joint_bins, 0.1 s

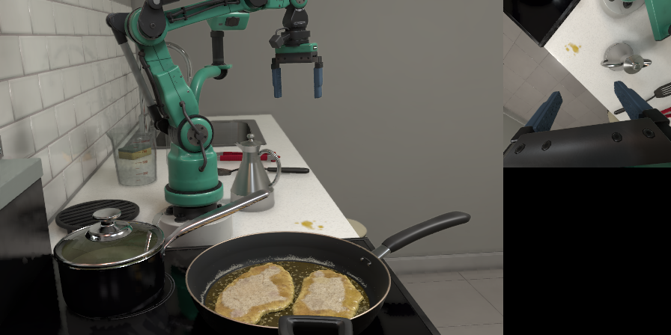R joints -33 -20 76 0 88 -35, 196 125 256, 3 1 -100, -93 37 -3, 76. Camera 202 -867 368, -10 96 -26, 99 10 -2

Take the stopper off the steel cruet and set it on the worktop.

134 125 136 141 133 157 255
